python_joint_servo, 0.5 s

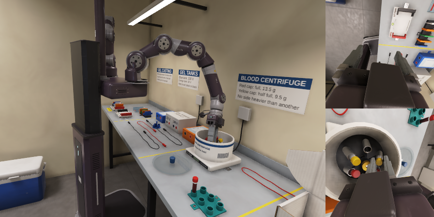R joints 43 56 30 70 -41 40 74, 290 -536 116, -39 -21 -90, -91 -8 41, 24. L joints 62 3 34 118 0 26 8, 192 432 296, 0 0 -100, 94 -34 0, 94. Torso joints 861. Base. Camera -461 -993 464, 65 73 -23, 76 -65 5
right.servo_j([0.757, 0.982, 0.515, 1.224, -0.710, 0.705, 1.299])
right.gripper.move(0.024)
left.servo_j([1.078, 0.055, 0.589, 2.056, 0.000, 0.448, 0.148])
left.gripper.move(0.094)
torso.move(0.861)
base.move(0.000, 0.000, 0.000)

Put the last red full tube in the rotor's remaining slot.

right.servo_j([0.952, 0.745, 0.577, 1.396, -0.697, 0.574, 1.320])
right.gripper.move(0.033)
left.servo_j([1.077, 0.055, 0.589, 2.056, 0.000, 0.448, 0.149])
